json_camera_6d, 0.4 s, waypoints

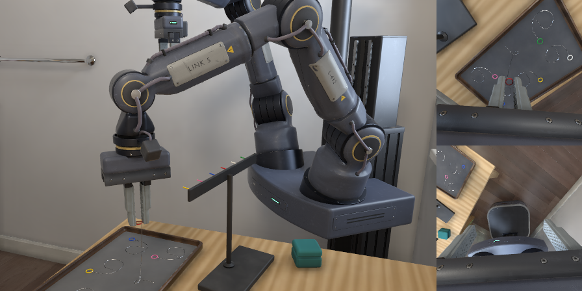R -122 -190 949, -1 97 25, -34 -24 91, 110. L -142 127 682, 0 97 25, -92 10 -39, 13. Camera 1191, 1 -97 -25
{"right": {"position": [-0.122, -0.190, 0.949], "rotation": [-0.941, 0.080, -0.329, -0.339, -0.239, 0.910], "gripper": 0.110}, "left": {"position": [-0.142, 0.127, 0.682], "rotation": [0.403, 0.226, -0.887, -0.915, 0.097, -0.391], "gripper": 0.013}}

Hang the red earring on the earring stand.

{"right": {"position": [-0.122, -0.190, 0.949], "rotation": [-0.941, 0.079, -0.329, -0.339, -0.238, 0.910], "gripper": 0.110}, "left": {"position": [-0.142, 0.051, 0.665], "rotation": [-0.073, 0.149, -0.986, -0.990, 0.109, 0.089], "gripper": 0.011}}
